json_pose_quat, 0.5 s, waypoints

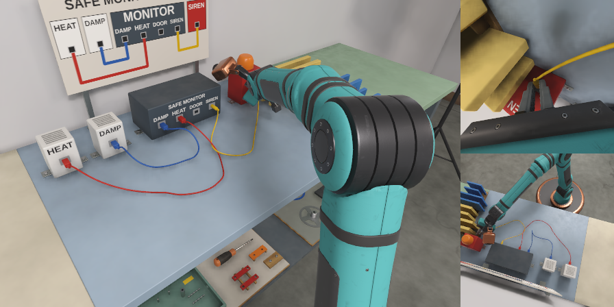R 659 -689 54, 49 -66 -57, 20 72 -67, 11. Camera 166 213 579, 43 -66 -62, -82 -57 4
{"arm": {"position": [0.659, -0.689, 0.054], "rotation": [0.276, -0.005, 0.885, -0.374], "gripper": 0.011}}

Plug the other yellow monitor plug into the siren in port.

{"arm": {"position": [0.666, -0.691, 0.053], "rotation": [0.279, -0.006, 0.884, -0.375], "gripper": 0.000}}
